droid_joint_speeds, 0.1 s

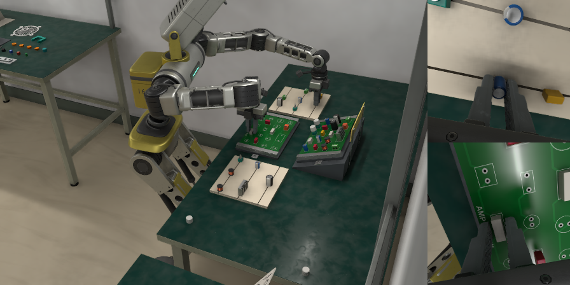R joints 99 1 -111 104 -86 67 23, 314 58 819, 0 0 -100, 98 -20 0, 18. L joints 78 44 -84 63 83 -84 8, 551 337 811, 0 0 -100, 20 98 0, 14. Torso joints 344. Base. Camera 628 -1536 1936, -23 78 -59, 97 25 -5

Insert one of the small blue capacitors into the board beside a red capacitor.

[0.05, 0.02, 0.05, 0.02, 0.05, 0.04, -0.01, 0.84, 0.05, 0.02, 0.02, 0.04, 0.01, -0.06, 0.01, 1.00, 0.000, 0.000, 0.000, 0.00]
